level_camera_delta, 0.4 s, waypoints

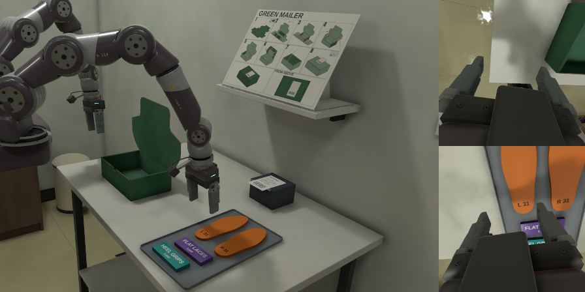R -17 530 1003, 9 99 9, 67 1 -74, 82. L -481 486 1510, 11 99 -12, 60 -17 -78, 94. Base. Camera 632, 2 33 94, 100 -5 0

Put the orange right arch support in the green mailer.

R534504476503499496500 L501500499 B500501500
